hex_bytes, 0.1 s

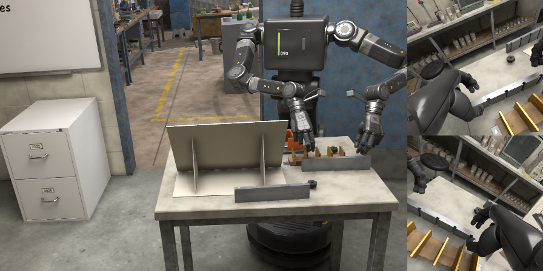R 361 663 1350, 17 99 -2, -7 -1 -100, 35, tips 15 22 124, 24 72 126, 6 72 125, -10 40 66, -21 39 59. L 543 672 1325, -34 94 2, 7 0 100, 35, tips 15 -22 124, 23 -72 125, 6 -72 125, -10 -40 66, -21 -39 59. Base. Camera 765, -3 40 92, 100 7 0

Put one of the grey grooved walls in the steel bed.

83882A8308067FC7FEA198008008008008008008008008008008008008008008007FB7FD803800800800A1D800800800800800800800800800800800800800800800800800800
